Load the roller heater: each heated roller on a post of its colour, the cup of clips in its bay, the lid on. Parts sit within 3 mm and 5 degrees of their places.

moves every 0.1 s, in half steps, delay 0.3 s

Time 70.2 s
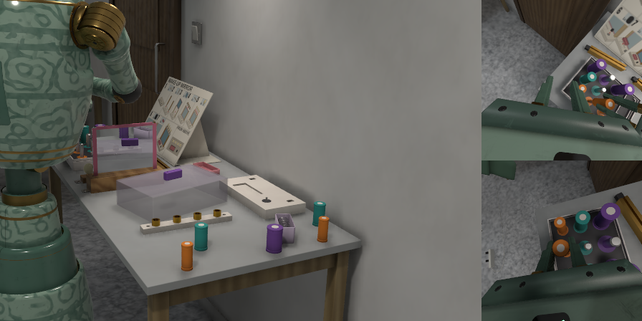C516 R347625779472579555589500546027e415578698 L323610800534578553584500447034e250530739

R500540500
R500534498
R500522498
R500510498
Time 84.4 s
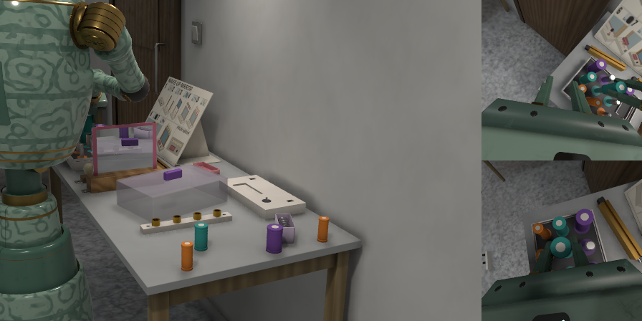C516 R360625785472579555589500545033e421577699 L323610800534578553584500447034e250530739

R500538498
R502540498
R500532500
R500520500
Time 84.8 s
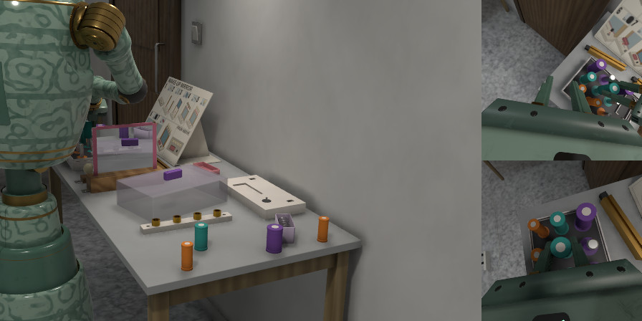C516 R359631785472579555589500545033e419578698 L323610800534578553584500447034e250530739

R500512498
R500506498500500500510
R500502500500500500507
hold
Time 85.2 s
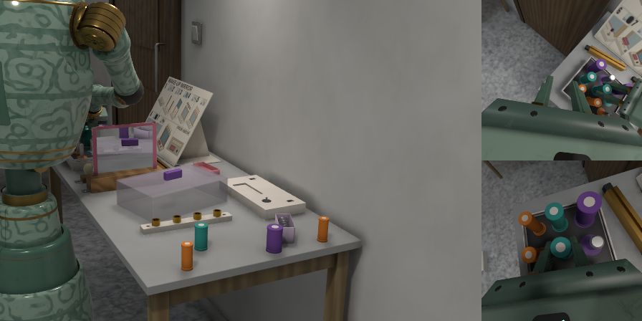C516 R359638785472579555589500545033e417579698 L323609800534578553584500447034e250530739

hold
R500494498
R500476498
R502454500
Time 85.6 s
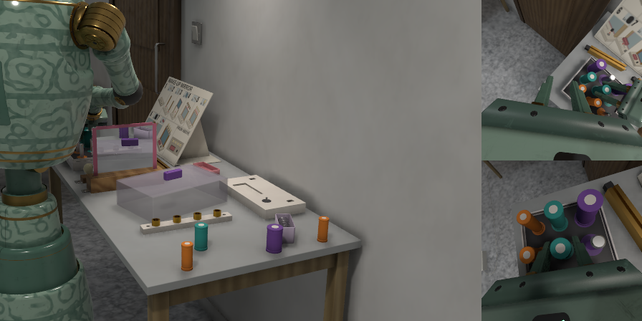C516 R359639785472579555589500545040e416579698 L323610800534578553584500447034e250530739

R502434500
R498424500
R500438500e512490505
R500456500e506494504
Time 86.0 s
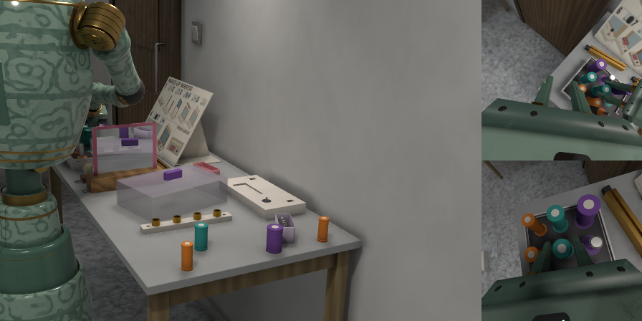C516 R360634785473579555589500545040e419579698 L323610800534578553584500446034e250530739

R500478500
hold
hold
hold
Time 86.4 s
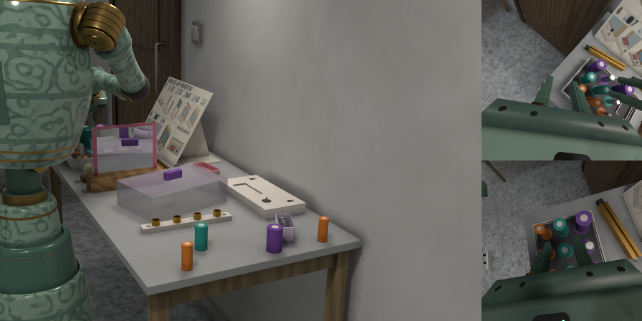C516 R360621785473579555589500545040e422576699 L323609800534578553584500447034e250530739

R523494485498504500520
R551488471498510498500
R578486458496516498500
R591486449494520498500
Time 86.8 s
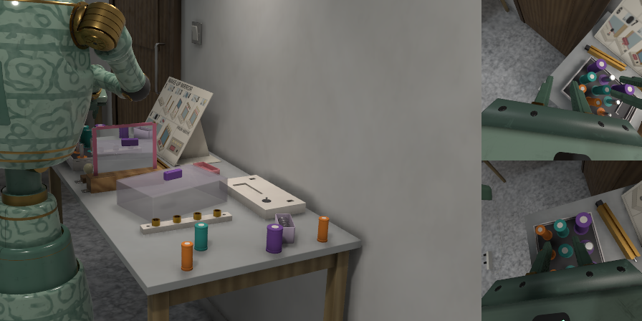C516 R360620785473579555589500545040e422576699 L323610800534578553584500446034e250530739

R599486443494524498500
R601486443494524496500e570512450
R603486443492524496500e565508449
R603486445492526498500e563500449
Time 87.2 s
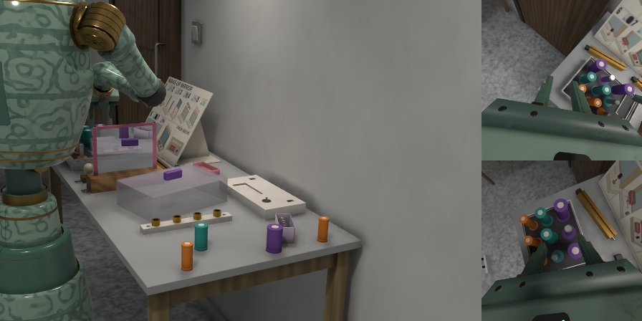C516 R377617776481581555594500533060e435579693 L323609800534578553584500446034e250530739

R603486443492526498500e563494447
R603488439492526498500e563490445
R601488439492526498500e561486443
R599490437492528498500e559484439
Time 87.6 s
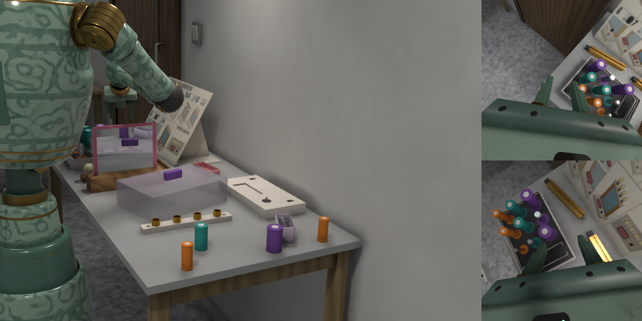C516 R399614764492584554599500515060e450580682 L323609800534578553584500446034e250530739

R599492433494528498500
R597496431494528500500
R596498429494528500500
R594500425494528500500
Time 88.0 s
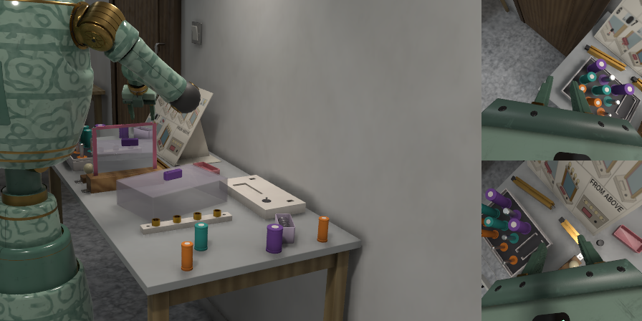C516 R421612751502586550600500495060e463578669 L323610800534578553584500446034e250530739

R590500423494530500500
R588502421494530500500
R588506419496530500500
R586508419498530500500
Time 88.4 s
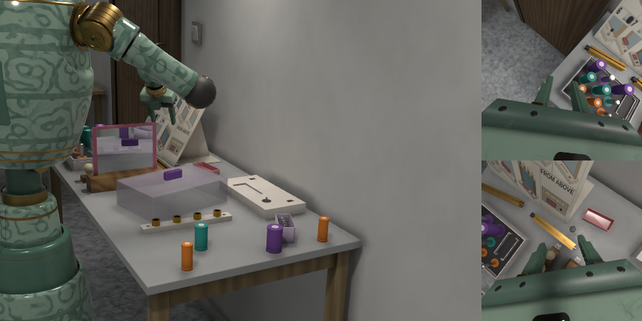C516 R441612735511588546597500475060e475571653 L323609800534578553584500446034e250530739

R584508416498530500500
R582510416498530500500
R580510416498530500500
R580510416498530500500
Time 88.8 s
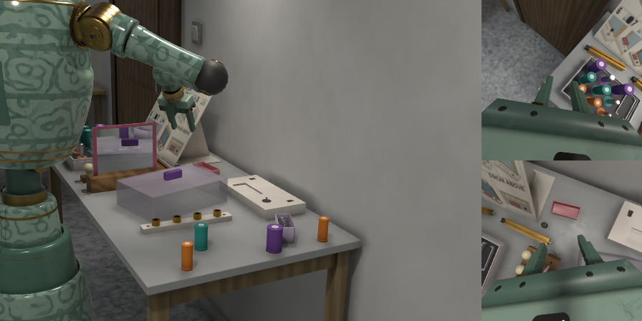C516 R460613718520589540589501454060e484558636 L323609800534578553584500446034e250530739

R580510416500528498500
R580510416502528498500
R578510414500530498500
R580510412500530496500
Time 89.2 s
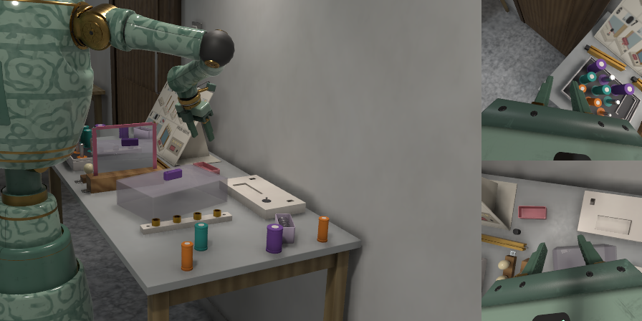C516 R477616700528590534576501435060e488537622 L323609800534578553584500446034e250530739

R582512414502530496500
R580510416502530496500
R578510414502530496500
R578510414502528496500
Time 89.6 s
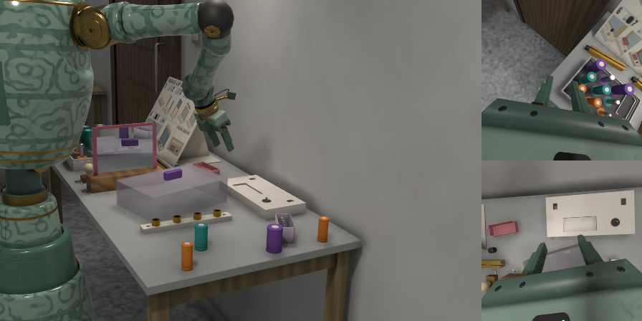C516 R494618682536589528561500420060e487518618 L323609800534578553584500446034e250530739

R580510414502528494500
R580510414502528494500
R578510414502528494500
R580510414502528492500
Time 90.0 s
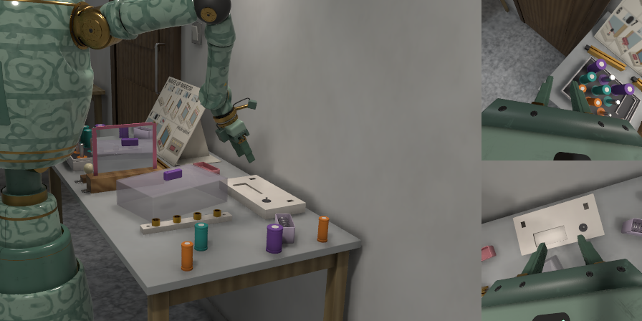C516 R512621664544587521542500409060e485510617 L323609800534578553584500446034e250530739

R578510414502528492500
R578510414500528492500
R578508414500526492500
R576510414500524492500
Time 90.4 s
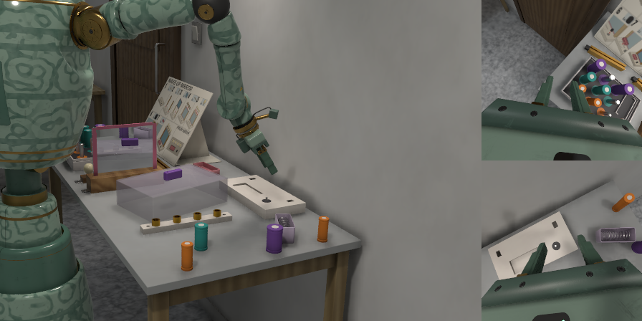C516 R529624645551585512522501402060e484510615 L323609800534578553584500446034e250530739

R578512414500526492500
R578514414500526492500
R572514418500522492500
R564516427500520494500
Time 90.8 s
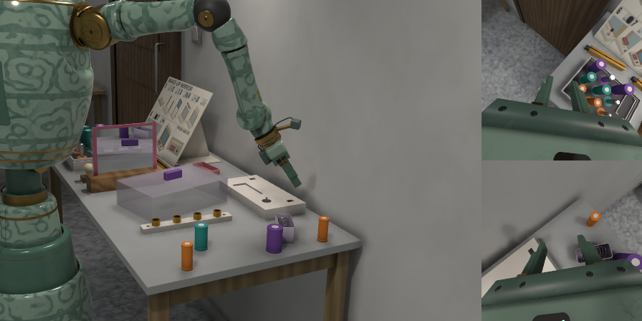C516 R546627627557582502503500400060e485515614 L323609800534578553584500446034e250530739

R549518445498516494500
R532518464498510496500
R513512483500506498500
hold
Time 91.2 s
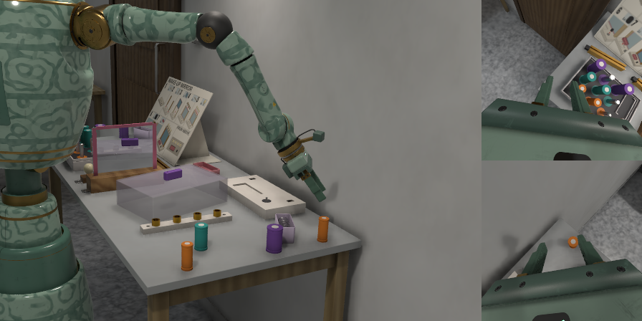C516 R561630610560580492486501401060e486525615 L323609800534578553584500446034e250530739

hold
R500498500
hold
hold
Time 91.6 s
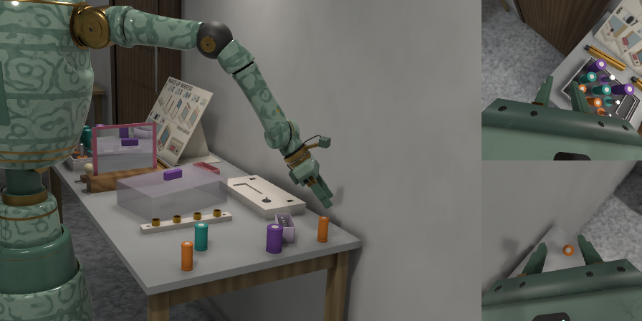C516 R564632607560579490483500402060e487531616 L323609800534578553584500447034e250530739

R498498498
hold
R500498498
hold
hold
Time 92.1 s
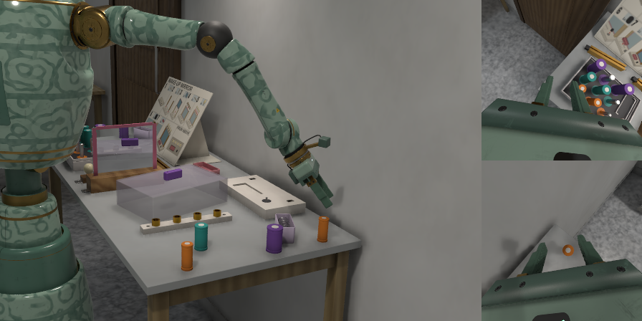C516 R564632607560579490483500401060e487531616 L323609800534578553584500446034e250530739

hold
R498498500
R498498500498500498500
hold
R500500500500500500500
hold
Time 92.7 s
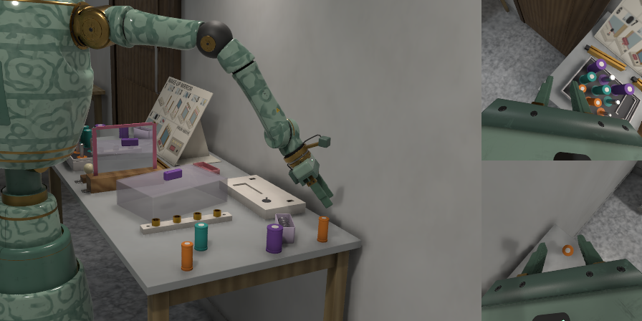C516 R564632607560579490483500401060e487531616 L323609800534578553584500446034e250530739

hold
hold
hold
hold
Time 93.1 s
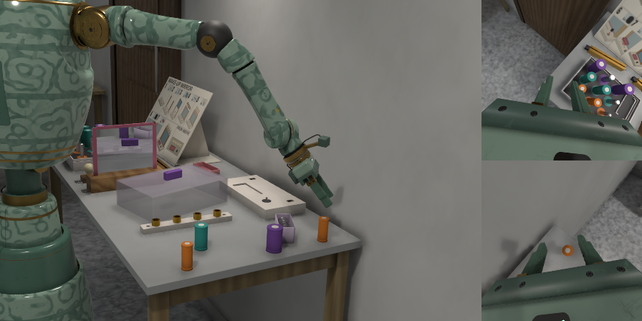C516 R564632606561579489483500401060e487531616 L323609800534578553584500446034e250530739

R498520494
R495544490
R498562494
R498568496
R498554498
R500536498500500500476
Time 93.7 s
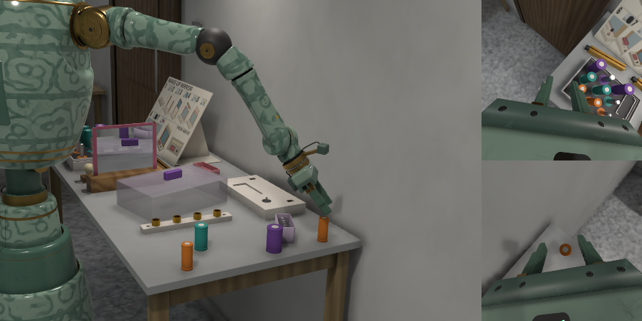C516 R563638605561579489483500401060e486535616 L323609800534578553584500446034e250530739

R500520500
R500510500
R500502500
hold
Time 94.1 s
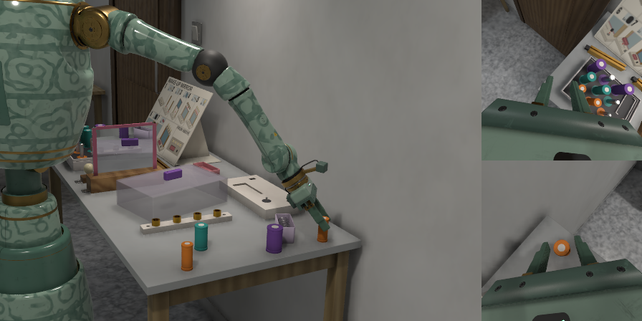C516 R563649605560579489483500401037e484549618 L323609800534578553584500446034e250530739

R500500500500500500486
hold
R500500500500500500493
hold
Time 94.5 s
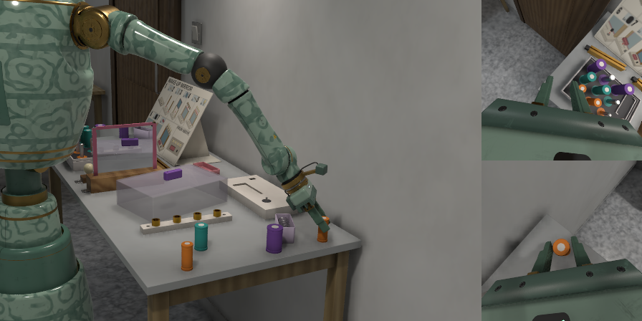C516 R563650605561579489483500402026e484551618 L323609800534578553584500447034e250530739

R498496498
R498474498
R498448504
R483434523
R462434546
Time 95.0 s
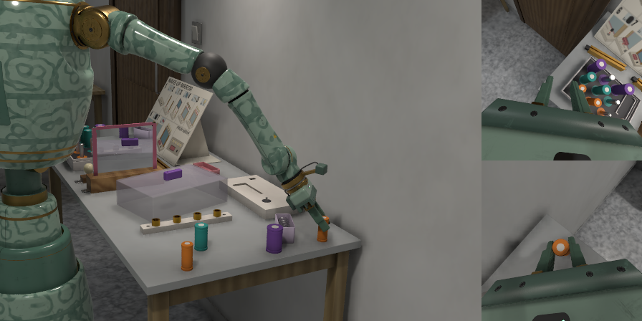C516 R563649605560579489483500402027e484550618 L323609800534578553584500446034e250530739

R447442563
R440456575e497430488 Le500500500
R436464581
R434470584
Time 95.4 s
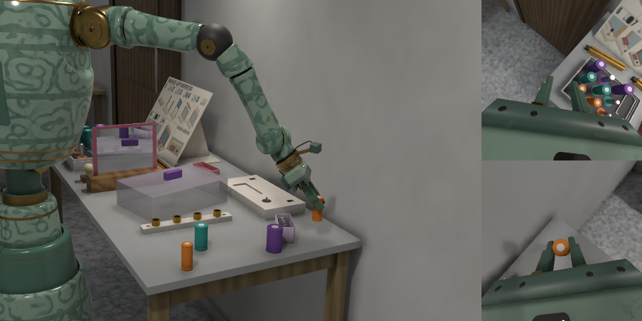C516 R558636612561578489483500401027e487533616 L323609800534578553584500447034e250530739

R434474586
R435476590
R434476588500498500500
R434478588500496502500
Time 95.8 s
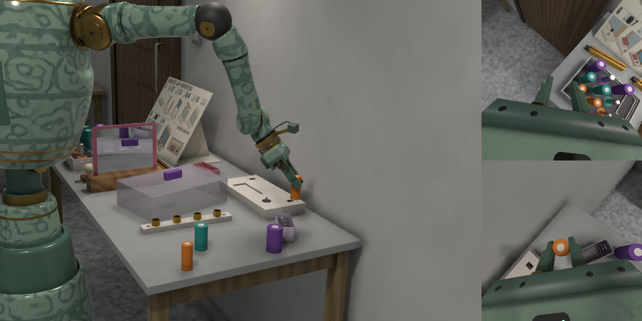C516 R544628629561579489483500401027e486520614 L323609800534578553585500447034e250530739

R434478588500496502500
R434478588500496500500
R434478586500494500500
R434478586500492500500
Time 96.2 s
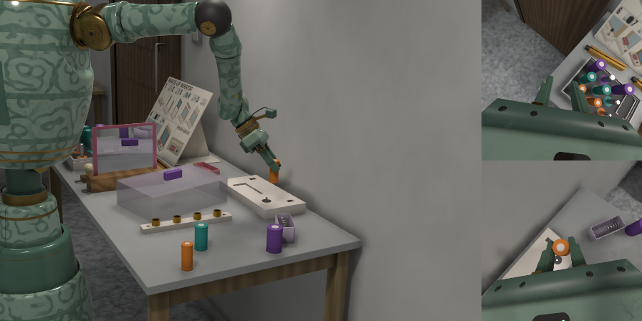C516 R530622648561579490485500401027e486518615 L323609800534578553585500447034e250530739

R434476588500490500500
R436476587500490500500
R435478590500488500500
R435478590500486500500
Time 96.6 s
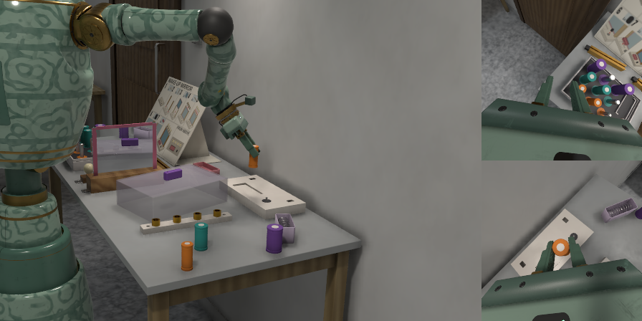C516 R516617667561579493490499401027e487523617 L323609800533578553585500447034e250530739

R432478586500486500500
R428480584500484500500e501562550
R426484582502480500500
R422486580502478500500
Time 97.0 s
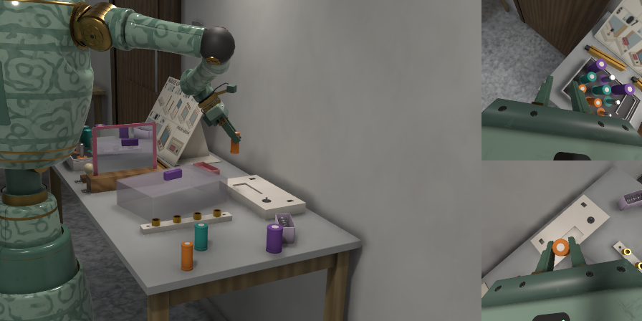C516 R501612686561579499499500400027e488535623 L323609800533578553585500447034e250530739

R418490574500478500500
R416492573500476500500
R410494571500472500500
R407496567500470500500
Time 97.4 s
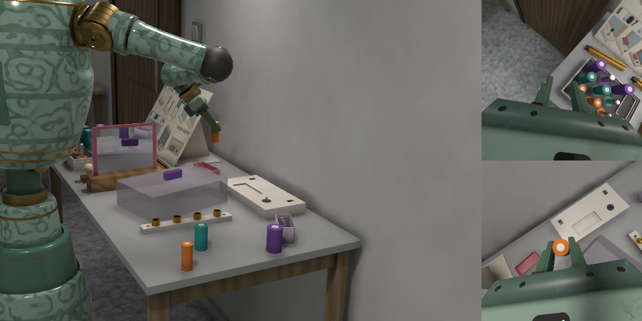C516 R485608703561579508513500401027e487549635 L323609800533578553585500447034e250530739

R405500561500470500500
R403504557500468500500
R399506553500464502500
R396510549500464502500
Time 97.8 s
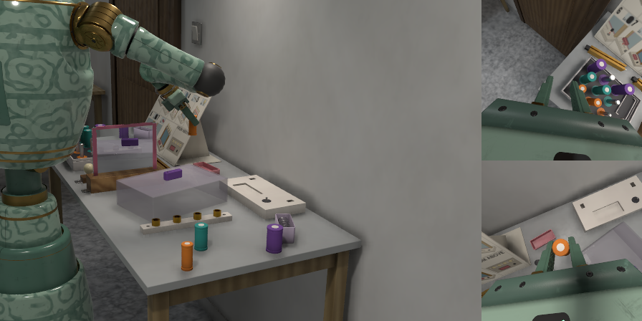C516 R465607718558579520534500406027e482561650 L323609800533578553585500447034e250530739

R396512547502464502500
R394512546502462500500
R396510541500460500500
R400512539500460502500
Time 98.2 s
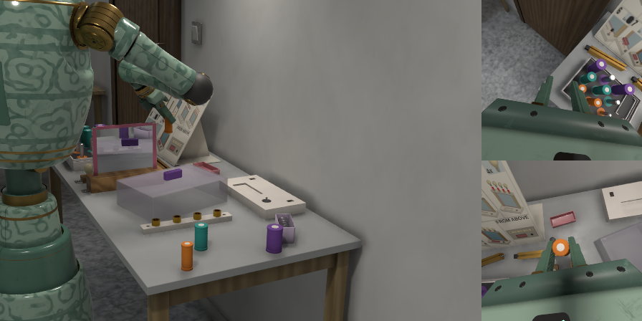C516 R443608729551579534556499417027e473570663 L323609800533578553585500447034e250530739

R402512539500462502500
R402512541500462502500
R402512539500460502500
R404510539500460502500
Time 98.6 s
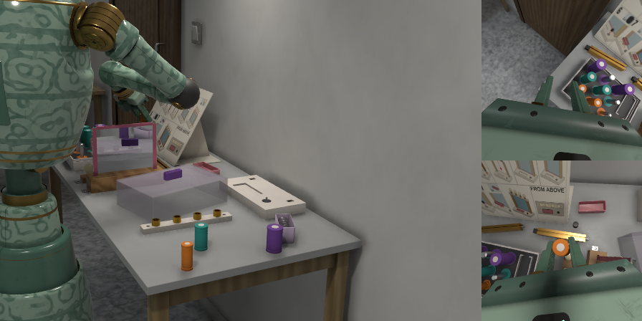C516 R421611739539579548578499437027e463576674 L323609800533578553585500447034e250530739

R404510537500460502500
R402512539500460502500
R402514539500462502500
R404514537500462504500
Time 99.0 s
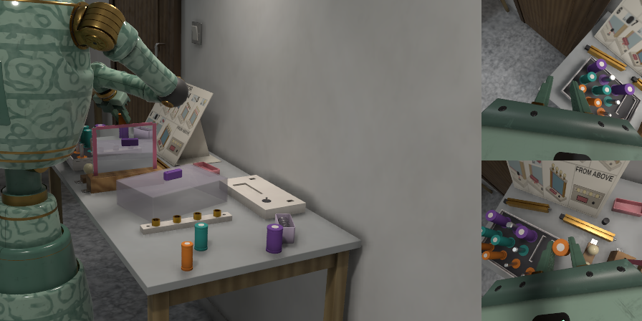C516 R400613747525579556592499461027e453576684 L323609800533578553585500447034e250530739

R404514537500460504500
R402516539500460502500
R404518537500464502500
R412520535500466502500
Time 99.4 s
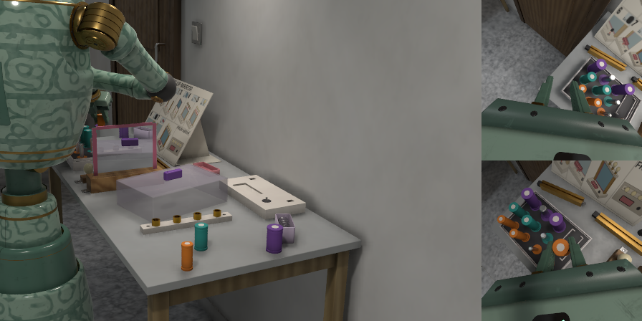C516 R379616755507579561599499489027e443575693 L323610800533578553585500447034e250530739

R435522525500474502500
R461522516500482502500
R484512507
R496504502500496502500
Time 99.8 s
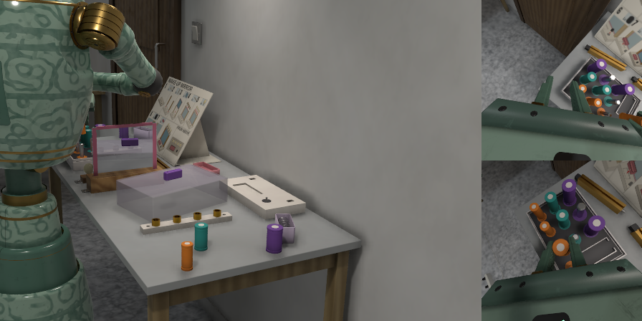C516 R359620763492579561599499515027e432572700 L323610800534578553585500447034e250530739

hold
hold
R502508500
R502516500
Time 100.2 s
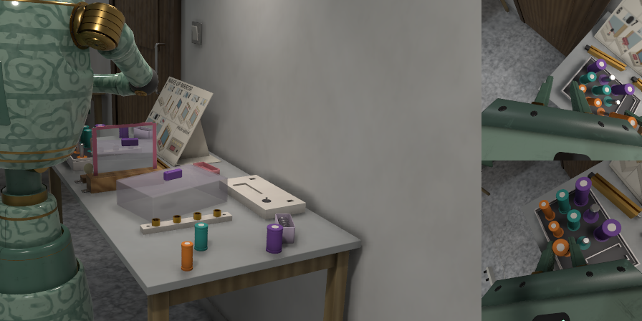C516 R355623764487579560598500521027e428572702 L323609800534578553584500446034e250530739

R502520498
R502520498
R502526500
R500534498
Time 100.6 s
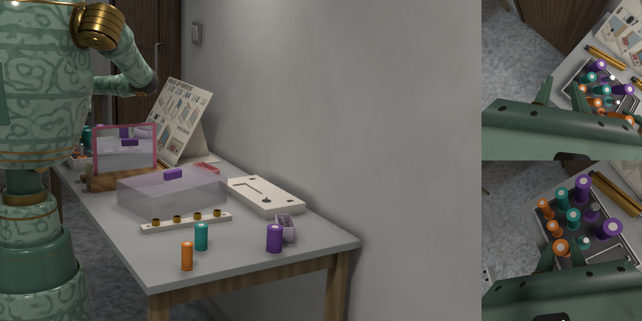C516 R355625765487579560598500521027e428572701 L323610800534578553584500447034e250530739

R500540498
R500542498
R500532498
R500520498
